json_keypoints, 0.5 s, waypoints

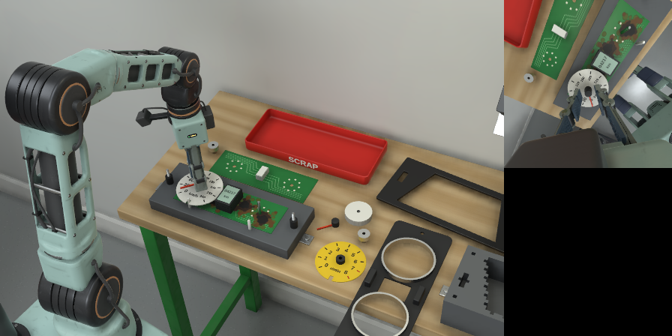R 407 71 54, -1 0 -100, -61 -79 0, 32. Base. Camera -358 -755 1163, 53 47 -70, 59 -80 -9
{"arm": {"points": [407.5, 70.7, 173.6, 422.6, 91.2, 53.5, 391.1, 50.3, 53.7]}, "base": [0.0, 0.0, 0.000]}

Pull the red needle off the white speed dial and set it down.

{"arm": {"points": [407.4, 70.7, 173.6, 415.0, 81.3, 53.6, 398.7, 60.2, 53.7]}}
